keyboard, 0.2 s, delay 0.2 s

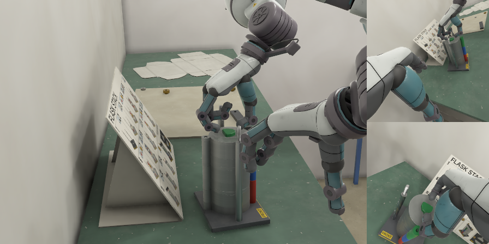R 82 419 1022, -1 100 -10, -96 -3 -28, 22, tips 24 28 134, 25 88 136, 8 54 93. L 154 358 669, -4 97 23, 69 19 -70, 119, tips 22 14 152, 30 -130 154, 6 -130 154. Base. Camera 620, -1 36 93, 100 4 0

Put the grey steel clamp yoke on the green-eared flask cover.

R> r29 w23 x1
